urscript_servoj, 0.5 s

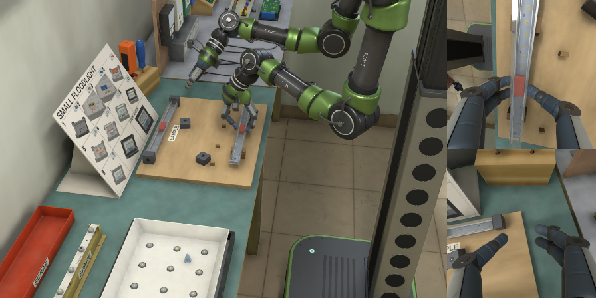R joints 6 6 91 -138 71 -106, 627 -210 92, 52 -6 -85, -12 -99 0, 44, tips 0 -31 145, 12 30 146, -12 30 146. L joints -37 -1 101 -20 -74 -142, 424 -3 65, -12 0 -99, 99 1 -12, 20, tips 0 15 142, 12 -22 146, -12 -22 146. Torso joints 755. Base. Camera 226 1437 1062, 14 -79 -60, -99 -17 0
servoj([0.1054, 0.1107, 1.5826, -2.4004, 1.2355, -1.8498]) # right
rq_move(166) # right
set_thumb([0.000, -0.031, 0.145]) # right
set_index([0.012, 0.030, 0.146]) # right
set_middle([-0.012, 0.030, 0.146]) # right
servoj([-0.6416, -0.0157, 1.7666, -0.3500, -1.2913, -2.4776]) # left
rq_move(214) # left
set_thumb([0.000, 0.015, 0.142]) # left
set_index([0.012, -0.022, 0.146]) # left
set_middle([-0.012, -0.022, 0.146]) # left
set_torso([0.755])
set_base([0.000, 0.000, 0.0000])

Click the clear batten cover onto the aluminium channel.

servoj([0.1056, 0.1168, 1.5739, -2.4002, 1.2351, -1.8504]) # right
rq_move(165) # right
servoj([-0.6358, -0.0156, 1.7122, -0.3473, -1.2346, -2.4651]) # left
rq_move(245) # left
set_thumb([0.000, -0.011, 0.129]) # left
set_index([0.012, 0.004, 0.136]) # left
set_middle([-0.012, 0.005, 0.136]) # left
set_base([0.000, 0.000, 0.0002])
